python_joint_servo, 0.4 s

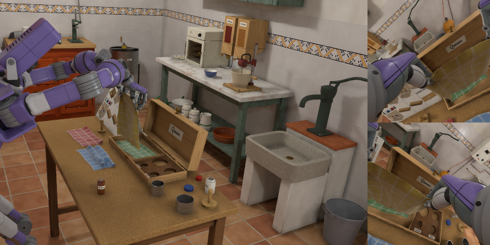R joints 145 29 -106 85 83 -68 58, 627 -95 291, -1 0 -100, 100 0 -1, 0, tips 15 43 125, 22 50 126, 3 46 124, -13 47 122. L joints 120 29 -69 85 60 -90 51, 627 96 292, -1 0 -100, -100 0 1, 0, tips 15 -41 124, 21 -49 125, 6 -47 126, -13 -47 122. Torso joints 412. Base. Camera -56 -1684 877, 48 80 -35, 87 -49 8
right.servo_j([2.526, 0.514, -1.859, 1.489, 1.445, -1.193, 1.017])
right.gripper.move(0.000)
right.move_thumb(0.015, 0.043, 0.125)
right.move_index(0.022, 0.050, 0.126)
right.move_middle(0.003, 0.046, 0.124)
right.move_ring(-0.013, 0.047, 0.122)
left.servo_j([2.100, 0.503, -1.207, 1.491, 1.056, -1.575, 0.892])
left.gripper.move(0.000)
left.move_thumb(0.015, -0.041, 0.124)
left.move_index(0.021, -0.049, 0.125)
left.move_middle(0.006, -0.047, 0.126)
left.move_ring(-0.013, -0.047, 0.122)
torso.move(0.412)
base.move(0.000, 0.000, 0.000)

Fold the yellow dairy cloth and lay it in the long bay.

right.servo_j([2.439, 0.399, -1.852, 1.210, 1.466, -1.133, 0.867])
right.move_thumb(0.020, 0.075, 0.108)
right.move_index(0.018, 0.028, 0.115)
right.move_middle(0.005, 0.038, 0.120)
left.servo_j([2.095, 0.401, -1.229, 1.218, 1.024, -1.452, 0.756])
left.move_thumb(0.019, -0.074, 0.107)
left.move_index(0.019, -0.029, 0.115)
left.move_middle(0.005, -0.037, 0.120)
